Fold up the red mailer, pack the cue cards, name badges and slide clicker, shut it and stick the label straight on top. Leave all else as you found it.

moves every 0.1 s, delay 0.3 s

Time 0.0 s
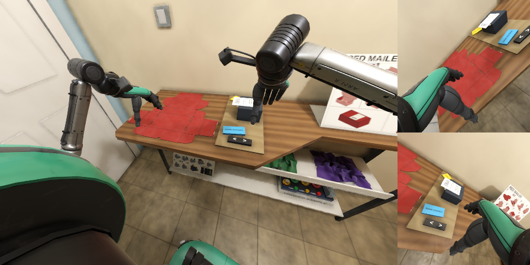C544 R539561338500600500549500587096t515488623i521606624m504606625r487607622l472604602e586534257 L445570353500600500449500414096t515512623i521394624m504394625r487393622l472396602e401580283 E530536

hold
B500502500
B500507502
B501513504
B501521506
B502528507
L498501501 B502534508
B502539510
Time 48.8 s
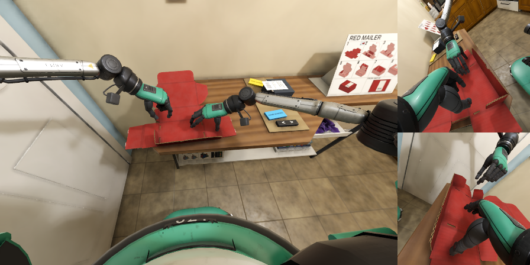C554 R504616343476597501403476503096t515488623i521606624m504606625r487607622l472602604e597548290 L463595339500600500401500484019t515477624i515428626m506457575r490460566l479461559e391516277 E494549

Li504487497m500454515r497443526l491434525
Li503490497m501478501r501466504l492448503
Lm500492499r501483498l500477495
Ll502495498
Ll502498499
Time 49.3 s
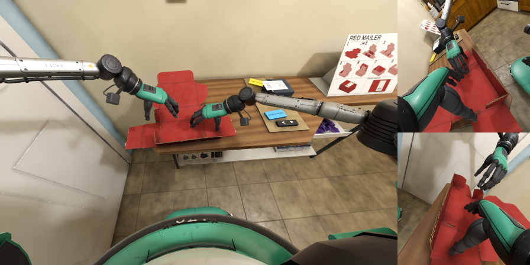C554 R504616343476597501403476503096t515488623i521606624m504606625r487607622l472602604e597548290 L463595339500600500401500484096t515511623i520398625m504399626r486405624l472411608e391516277 E494549

Ri499500500m500493500r500498500 Ll500497498
Ri497500500m500474495r500480501l500496502
Ri496500500m501444472r501448487l503465504
Ri496500500m502448455r502438457l506441485 Ll500500501
Ri497500500m503469460r502458447l506446457
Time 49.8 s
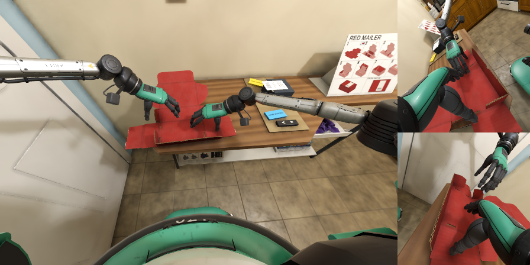C554 R504616343476597501403476503096t515488623i521606624m504605625r487606622l472602604e597548290 L463595339500600500401500484096t515512623i521394624m504394625r487393622l472397603e391516277 E494549

Rm501491479r501485463l501474455 Ll500500501
Rm500498493l501497472
Rm500499495r501500498l501501491 Ll500498499
Rr501501496l501500496 Ll500499500
Rm500500497l501500498
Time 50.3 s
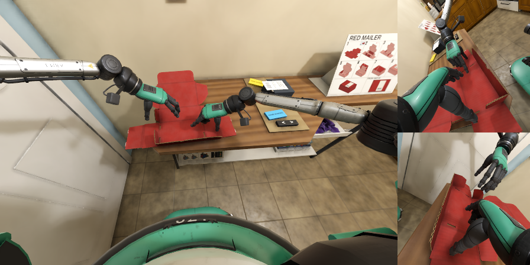C554 R504616343476597501403476503072t515488623i515605624m506544579r489540571l478538566e597548290 L463595339500600500401500484096t515512623i521394624m504394625r487393622l472397603e391516277 E494549

Rr500500498
Rr500500499
Rt500507502i500497501 L501503500t500493501i500508501m500504500r500503500l500502501
R502500500t500513501i500492501 L507519500500500501500t500491501i500510501m500506500r500508500l500506503
R503500500t500516501i500488501 L512537500500500502500t500492501i500508501m500506500r500509500l500507503
R504501501i500490500 L515547501499500503500m500506500r500504500
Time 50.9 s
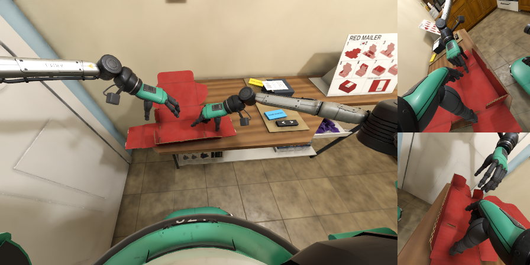C554 R504616343476597501403476503071t515488623i515605624m506543574r490540567l479539560e597548290 L463595339500600500401500484096t515512623i521394624m504394625r487393622l472396602e391516277 E494549

R503501501t500511500 L515545501t500497501i500502501m500501501r500503500l500502501
R503501500t500513500i500493499 L509532500500500501500t500499500i500501500m500503500
R503500499t500513500i500489500 L503519499
R503499499t500511500i500488500e502496500 L500512500
R504498501t500502500i500488500 L499512500i500499500m500501500
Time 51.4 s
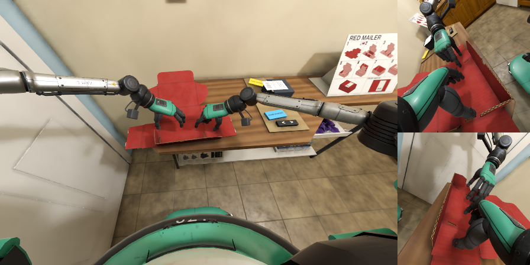C554 R506616343476597501403476502046t515505624i515590626m506543574r490540567l479539560e598548289 L468613340497600499401497485085t515503624i521404625m504402625r487402622l472403606e398523284 E494549

R510489512501502503500t500501500i500495500 L500512500
R515480522501504506500t500501500i500495500 L500511500
R514483527502506510500t500503500 L499509499
R510494528502507513500i500495499r500500499
R507500529502508514500t501511498i501488498m500500498r500500497l500500498 Lm500499502
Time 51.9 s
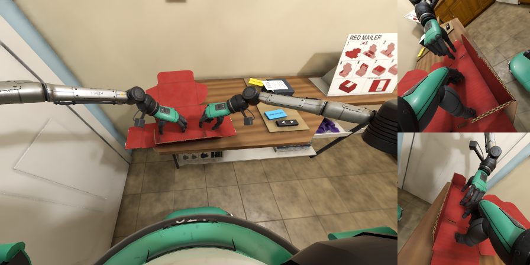C554 R508614344475597502403474503026t515518625i515575626m506543574r490540567l479539560e599547289 L470620340497600499401497485083t515502624i521404625m504404624r487403622l472403606e400528285 E494549

R506501528503509515500t499501500i499500500m500500501r499500500l500501500 Lm500498502
R505501527503509515500t499499500m500500501l500500501 L499508499
R506502527503509515500i499506501r500500501l500500501e488528495 Lm499498502
R506502527503509514500e484530495
R506503527503509514500e481529496 Lm499497503
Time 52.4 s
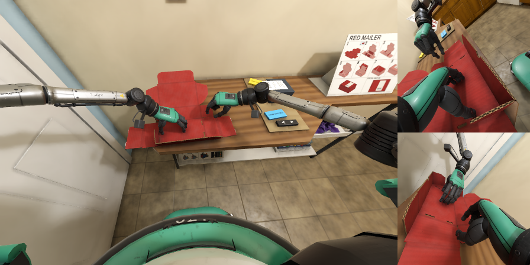C554 R513609358457590509411456513015t516525624i516567624m506543573r490540565l479539559e599554287 L470621340499600500401499485082t515502624i521404625m504405624r487403622l472403606e399529285 E494549

R505502527503509515500e477526499
R505502525502508514500e476523501 Lm499496503
R503502516501505509500 Lm499495502
hold
Lm499494502
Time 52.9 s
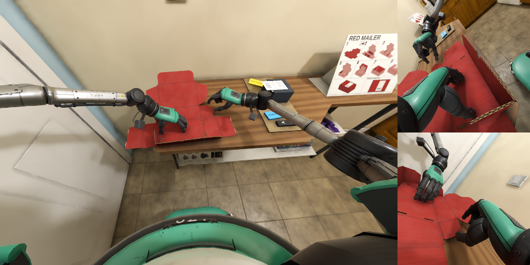C554 R515609374435573523431431523021t515521624i515572626m506543575r490540566l479539560e590569285 L470621340500600501401500485082t515502624i521404625m504406625r487403622l472403606e399529285 E494549

R500501502
R500508502 Lm498494501
R499515501e489509499 Lm498493501
R500518501e486512498
R499517501e486511498
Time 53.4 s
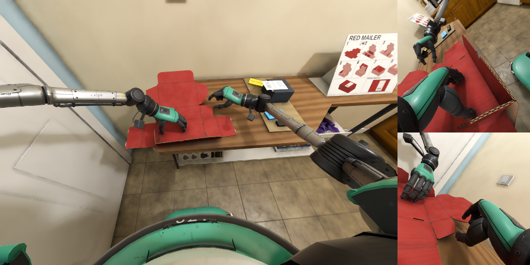C554 R516609378431567526438426526021t515521624i515572626m506543575r490540566l479539560e585572285 L470620340500600501401500485082t515502624i521404625m504406626r487403622l472403606e399529285 E494549

R493511499e490508497 Lm499493501
R486504498e494506496
R483500498 Lm499492501
R484499498
R489499499t501498501
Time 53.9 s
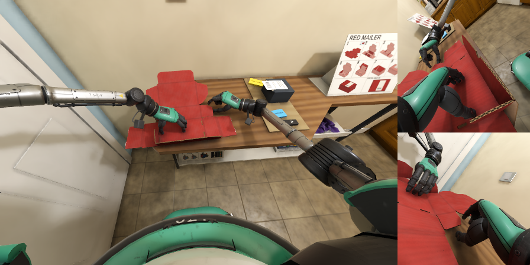C554 R515616377431567527438426526020t515523624i515572626m506543575r490540566l479539560e579577285 L470620340500600501401500485082t515502624i521404625m504405625r487403622l472403606e398529285 E494549

Lm498492501
Rt501499500
Lm498491501
R500500500500500499500
R500494497502499497500t502500500
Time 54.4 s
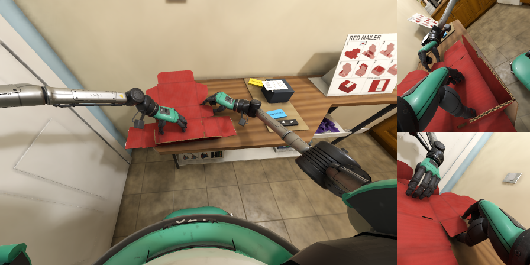C554 R508616376431567527438426526022t514521625i515572626m506543575r490540566l479539560e578578284 L470620340500600501401500485082t515502624i521404625m504405625r487403622l472403606e399529285 E494549

R500487493503498495500
R499483489504497493500
R497483487505496492500t501502500 Lm498491501
R493484487505495492500
R489486487505496492500 Lm498490501
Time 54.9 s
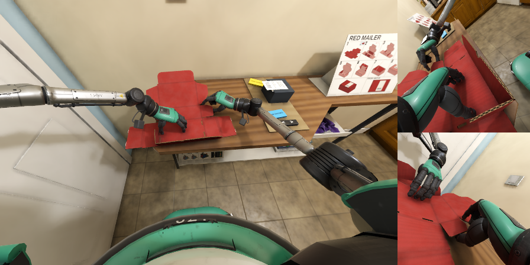C554 R508613374433569527435428523023t515520624i515572626m506543575r490540566l479539560e582577282 L470620340500600501401500485083t515502624i521404625m504405625r487403622l472403606e399529285 E494549

R485490488505496491500e512487502
R483493489505496491500t501502500
R481496490505496491500t501502500
R478499491504497491500t501503500
R476503494504499491500
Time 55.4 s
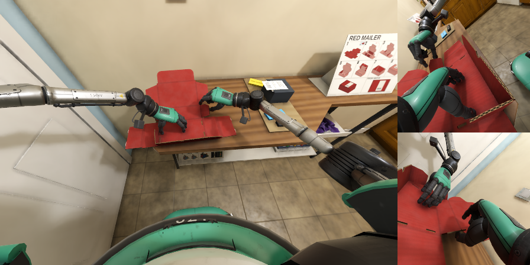C554 R504606367442576530423437511022t515520625i515572626m506543575r490540566l479539560e591573281 L470621340500600501401500485083t515502624i521404625m504405625r487403622l472403606e399529285 E494549

R477506496504501492500 Lm499490501
R482507499502502493500
R487507501500502495500
R490507503499502496500e495492510 Lm499489501
R490508503499502495500t500501499
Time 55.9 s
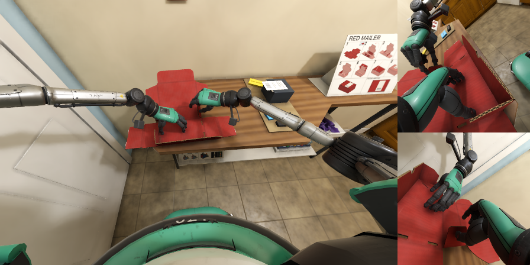C554 R493606363454582535413450504021t515522625i515572626m506543575r490540566l479539560e590568285 L470621340500600501401500485083t515502624i521404625m504404625r487403622l472403606e399529285 E494549

R490508505498502495500 Lm498489501
R490510507498502494500
R492510508497501495500t500499500
R495508506498501496500t500499500
R503499501499500501500
